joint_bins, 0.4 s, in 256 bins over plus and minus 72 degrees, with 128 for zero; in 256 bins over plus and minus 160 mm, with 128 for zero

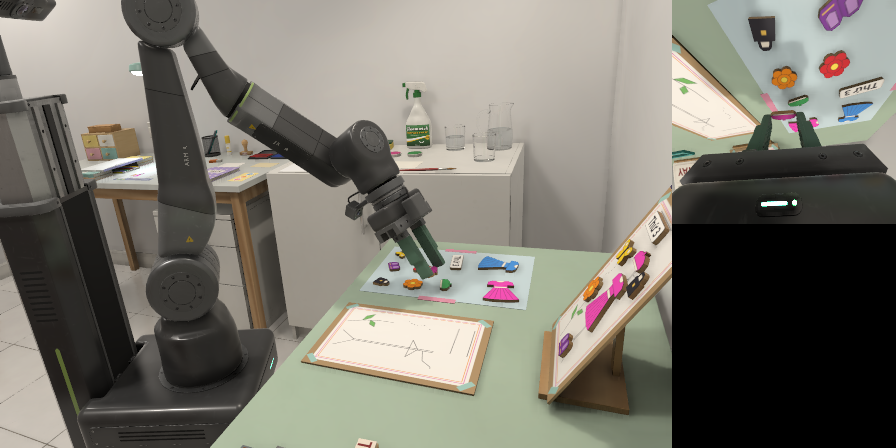R joints -16 14 117 -43 35 80, 486 -20 48, 45 -27 -85, 53 85 1, 35. Torso joints 245. Base. Camera 414 -759 391, -10 94 -33, 99 7 -10

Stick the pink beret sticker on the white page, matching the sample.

158 126 128 148 111 77 78 128 128 128 128
